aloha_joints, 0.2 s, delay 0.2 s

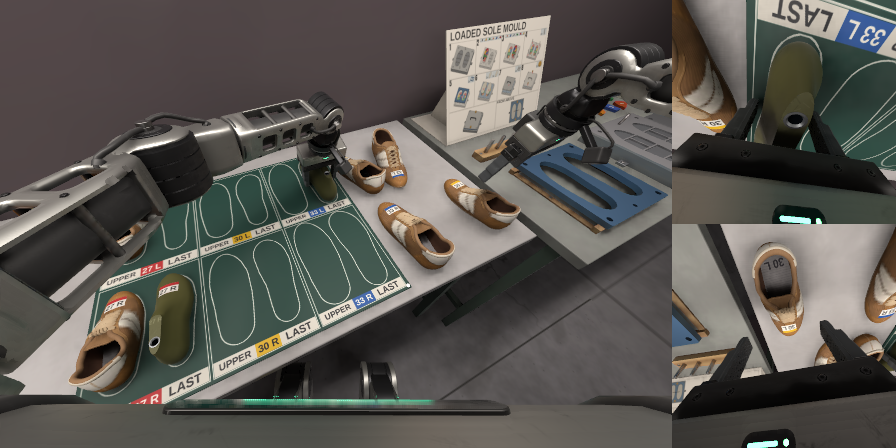R joints 98 64 -103 86 -84 71 -7, 518 -370 125, 21 11 -97, -48 88 -1, 96. L joints 77 2 -88 46 -114 78 -108, 601 46 25, 22 11 -97, -42 91 1, 70. Torso joints 362. Base. Head 0 53. Camera 114 0 447, 61 0 -79, 0 -100 0
[1.345, 0.029, -1.535, 0.803, -1.988, 1.361, -1.889, 0.63, 1.716, 1.109, -1.800, 1.496, -1.474, 1.236, -0.126, 0.87, 0.362, 0.000, 0.000, 0.000, 0.001, 0.919]

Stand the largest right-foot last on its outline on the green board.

[1.373, 0.045, -1.527, 0.839, -1.976, 1.393, -1.879, 0.63, 1.716, 1.110, -1.800, 1.497, -1.474, 1.236, -0.125, 0.87, 0.362, 0.000, 0.000, 0.000, 0.002, 0.919]
